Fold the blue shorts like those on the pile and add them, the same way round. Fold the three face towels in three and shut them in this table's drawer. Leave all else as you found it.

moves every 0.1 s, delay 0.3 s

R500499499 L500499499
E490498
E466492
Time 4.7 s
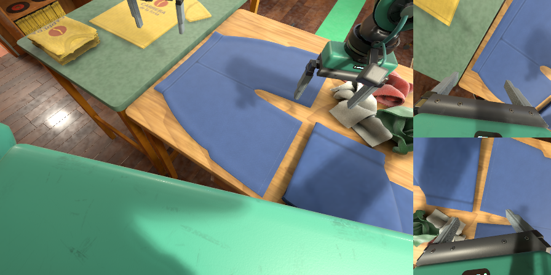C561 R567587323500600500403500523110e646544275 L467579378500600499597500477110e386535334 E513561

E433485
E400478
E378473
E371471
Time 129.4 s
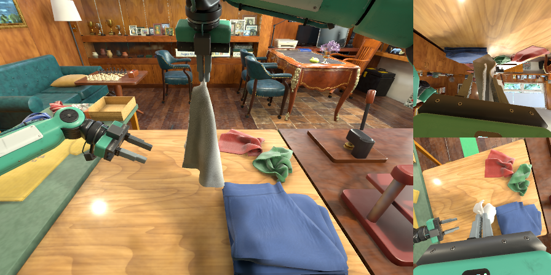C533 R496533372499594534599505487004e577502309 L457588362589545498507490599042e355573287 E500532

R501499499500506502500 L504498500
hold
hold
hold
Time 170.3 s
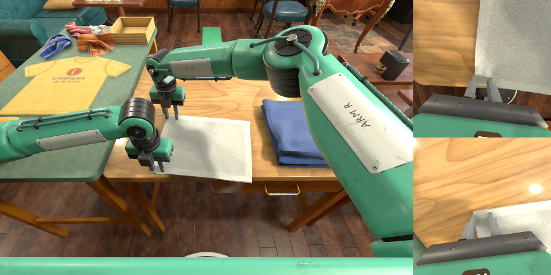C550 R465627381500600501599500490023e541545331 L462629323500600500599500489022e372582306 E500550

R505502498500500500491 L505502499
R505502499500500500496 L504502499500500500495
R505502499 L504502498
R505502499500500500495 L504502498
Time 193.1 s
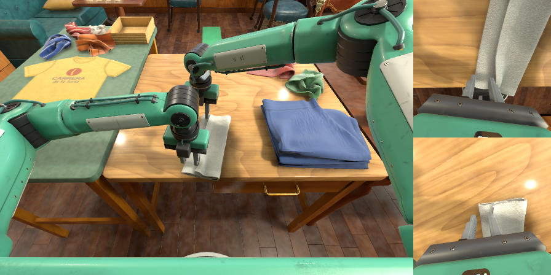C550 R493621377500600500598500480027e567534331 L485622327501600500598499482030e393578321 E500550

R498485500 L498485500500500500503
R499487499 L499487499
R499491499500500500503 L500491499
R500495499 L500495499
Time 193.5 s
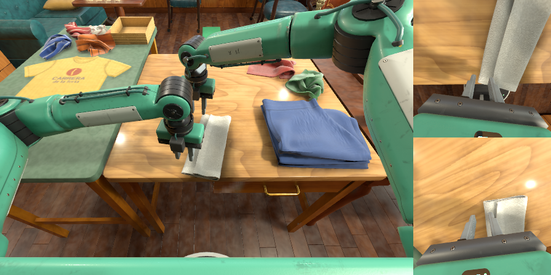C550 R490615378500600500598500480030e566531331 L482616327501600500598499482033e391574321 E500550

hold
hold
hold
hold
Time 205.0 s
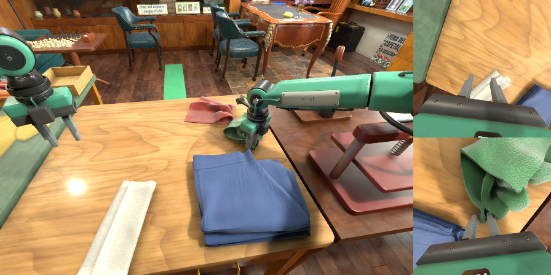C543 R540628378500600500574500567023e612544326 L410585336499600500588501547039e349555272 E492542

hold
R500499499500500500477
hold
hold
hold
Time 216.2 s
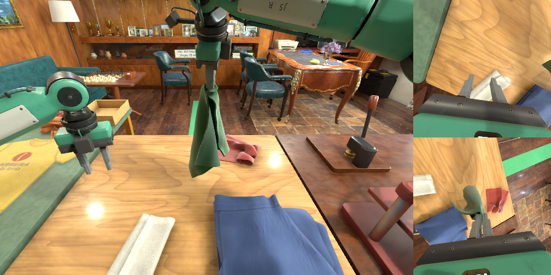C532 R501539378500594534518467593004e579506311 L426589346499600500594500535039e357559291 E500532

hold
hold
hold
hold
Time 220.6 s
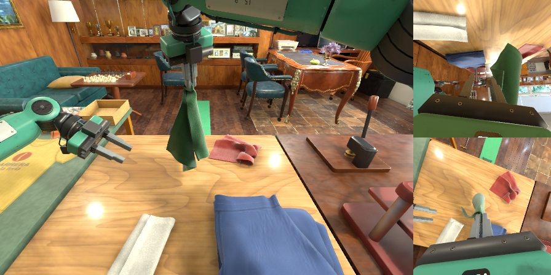C532 R486539378500594535590485541004e566502310 L445583357588548495513486598036e351574281 E500532

R496499499500510504500 L513498504492493489500
R497499498500507503500 L510498502494495492500
L506499500497498496500
hold
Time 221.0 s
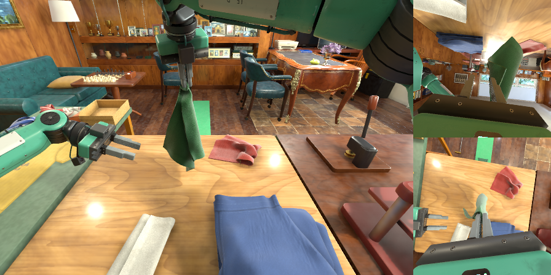C532 R484538378500594534596490527004e563502310 L451582359595532499502497600036e352579281 E500532

hold
hold
hold
hold
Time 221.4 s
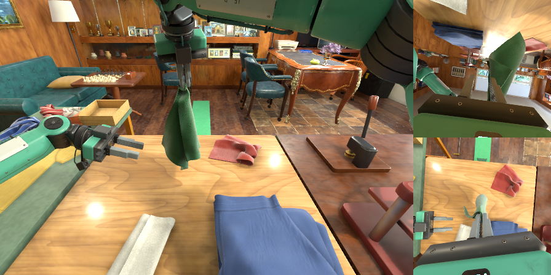C532 R483538378500594534597491525004e562502310 L452582359596529500500500600036e352580281 E500532

hold
hold
hold
hold
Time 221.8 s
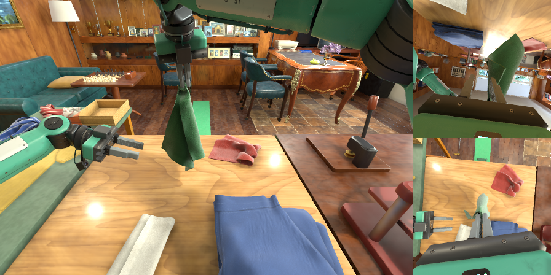C532 R483538378500594534596491525004e562502310 L452582359596529500500500600036e352580281 E500532

hold
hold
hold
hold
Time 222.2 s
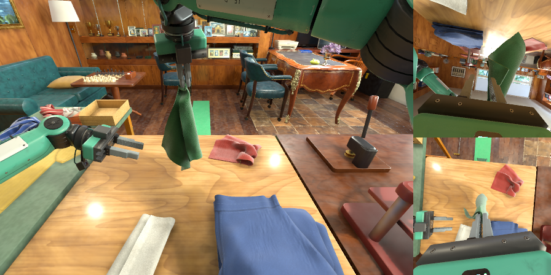C532 R483538378500594534596491525004e562502310 L452582359596529500500500600036e352580281 E500532

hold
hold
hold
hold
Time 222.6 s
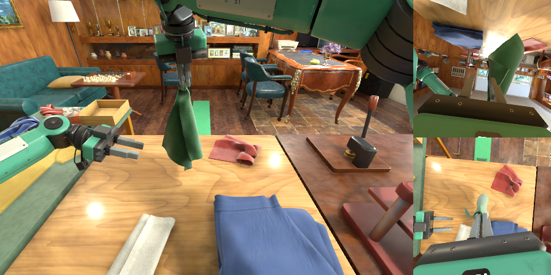C532 R483538378500594534596491525004e562502310 L452582359596529500500500600036e352580281 E500532

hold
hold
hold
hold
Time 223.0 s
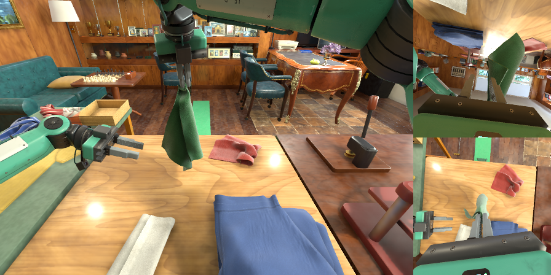C532 R483538378500594534596491525004e562502310 L452582359596529500500500600036e352580281 E500532

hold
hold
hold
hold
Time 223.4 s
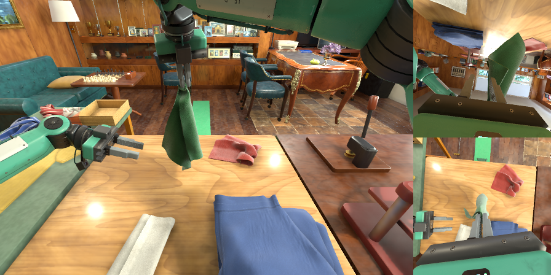C532 R483538378500594534596491525004e562502310 L452582359596529500500500600036e352580281 E500532

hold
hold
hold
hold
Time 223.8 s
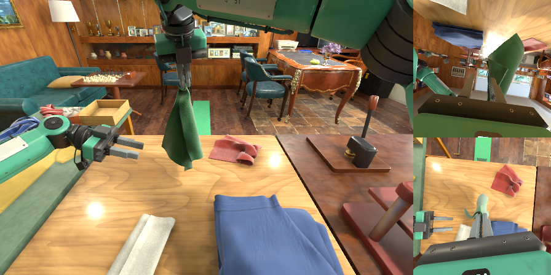C532 R483538378500594534596491525004e562502310 L452582359596529500500500600036e352580281 E500532

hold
L504500497500498499500
L508501494500496499497
L512502491500493499500
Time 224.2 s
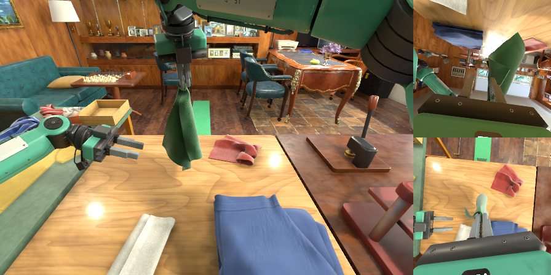C532 R483538378500594534596491525004e562502310 L452582359596529500500500600036e352580281 E500532

L515503490500491499500
L516504490500490498500
L516504490501490498500
L517505491501489498500
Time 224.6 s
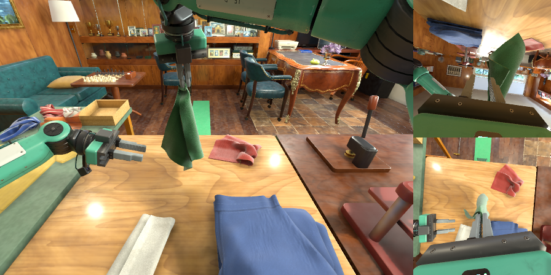C532 R483538378500594534596491525004e562502310 L457584356596527511489500599033e350580277 E500532

L518504493500488498495
L518504496500488498500e498493499
L518504498501487498500
L518505501501487498500
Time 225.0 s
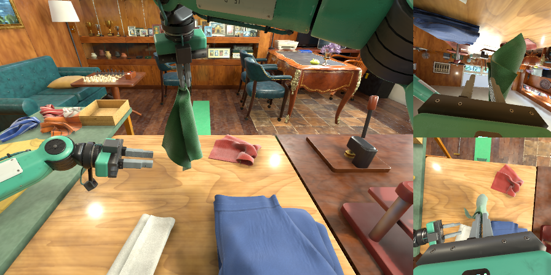C532 R483538378500594534596491525004e562502310 L463586353594524525475500597028e348580273 E500532

L517504502501489498500
L511502501501494499500e503479510
L505500500e501481506
L502499499500499500500e500486503
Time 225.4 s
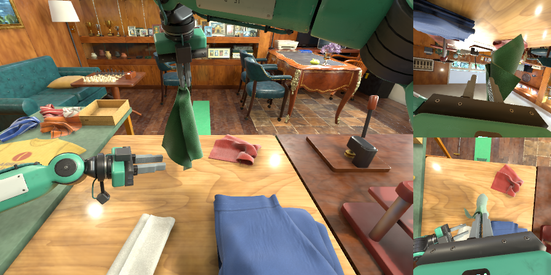C532 R483538378500594534596491525004e562502310 L471588354589521541458500591028e348574275 E500532

Le501490503
Le501490503
L504500500500498500500
L512502504501494499500
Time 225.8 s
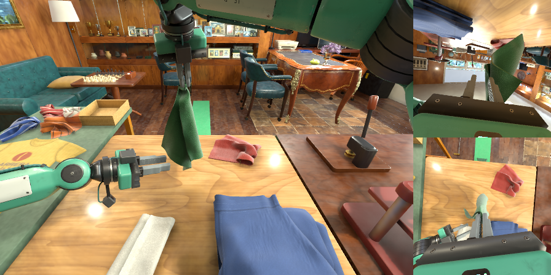C532 R483538378500594534596491525004e562502310 L472589354588520544455500590028e348567276 E500532

L517503506501490499500
L517503508501487499500e524450529
L515503509501487499500e524463527
L514505510501492500500e523481525
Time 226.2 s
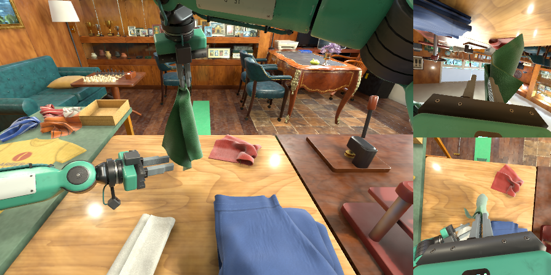C532 R483538378500594534596491525004e563502310 L476590356584518551448501586028e353554283 E500532

L515503510501497500500e520491522
L516503511500499500500
L517502512
L517502512
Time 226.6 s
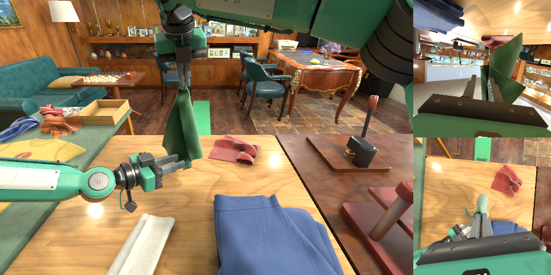C532 R483538378500594534596491525004e562502310 L482591360578517561438500579028e361543293 E500532

L516502510
L512501507
L508500504500500500497
L505500502
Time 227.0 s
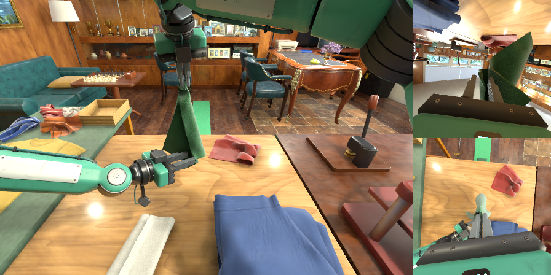C532 R483538378500594534596491525004e562502310 L488593366577517561438500579028e368543300 E500532

hold
hold
hold
hold
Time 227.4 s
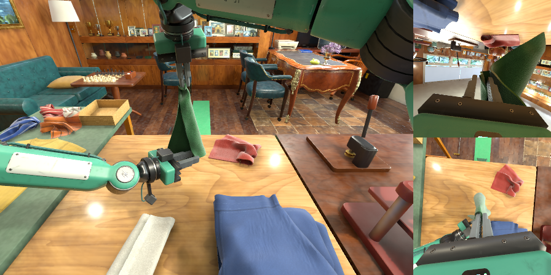C532 R483538378500594534596491525004e562502310 L490593367577517561438501579025e370543302 E500532

hold
hold
hold
hold
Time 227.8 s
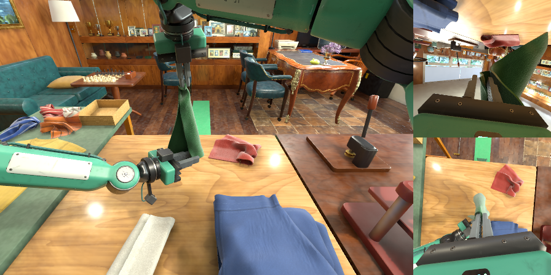C532 R483538378500594534596491525004e562502310 L490593367577517561438501579025e370543302 E500532

hold
hold
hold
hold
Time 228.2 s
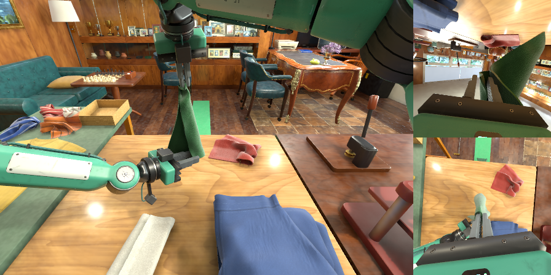C532 R483538378500594534596491525004e562502310 L490593367577517561438500579025e370543302 E500532

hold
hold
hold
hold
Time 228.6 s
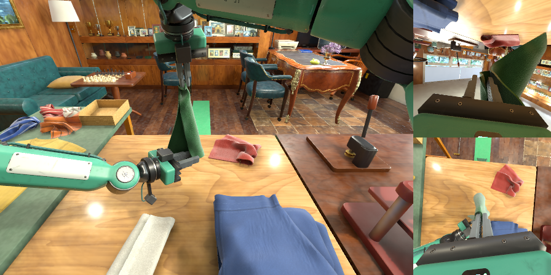C532 R483538378500594534596491525004e562502310 L490593367577517561438500579025e370543302 E500532

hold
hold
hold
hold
